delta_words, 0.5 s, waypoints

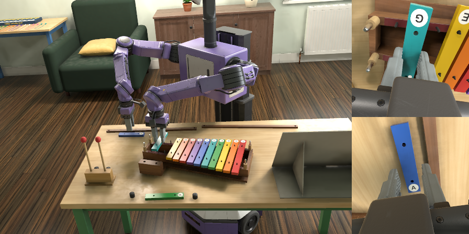R -301 860 1514, 0 100 0, 11 0 99, 35. L -138 813 1300, 0 100 0, 95 0 -31, 25. Base. Camera 913, -4 48 88, 100 8 0

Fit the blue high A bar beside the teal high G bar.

R left 1 down 26 near 4 tipaway 0 L right 4 down 4 near 2 close 8 B500500500
